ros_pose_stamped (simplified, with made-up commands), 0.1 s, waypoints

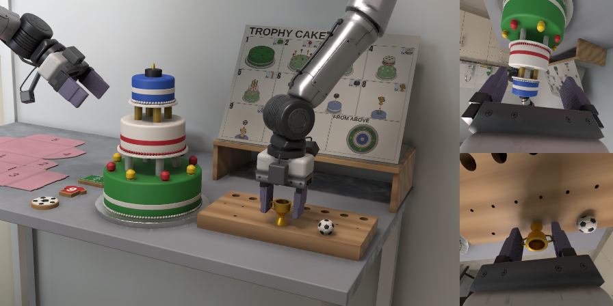R -206 -188 64, 0 0 -100, -65 -76 0, 51. L 95 138 231, -38 -67 -64, 87 -49 0, 94. Base. Camera -1219 235 465, 92 -29 -26, -29 -96 4
right_pose: {position: {x: -0.2063, y: -0.1883, z: 0.0641}, orientation: {x: -0.938, y: 0.348, z: 0.001, w: 0.001}}
right_gripper: {position: 0.0515}
left_pose: {position: {x: 0.0949, y: 0.1377, z: 0.2310}, orientation: {x: 0.782, y: 0.455, z: -0.366, w: 0.216}}
left_gripper: {position: 0.0940}
base: {forward: 0.0000, left: 0.0000, turn_left: 0.000}

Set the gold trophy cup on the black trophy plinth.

right_pose: {position: {x: -0.2165, y: -0.1543, z: 0.1080}, orientation: {x: -0.939, y: 0.344, z: -0.001, w: 0.002}}
right_gripper: {position: 0.0477}
left_pose: {position: {x: 0.0950, y: 0.1377, z: 0.2311}, orientation: {x: 0.782, y: 0.455, z: -0.366, w: 0.216}}
left_gripper: {position: 0.0932}
base: {forward: 0.0000, left: -0.0001, turn_left: 0.000}
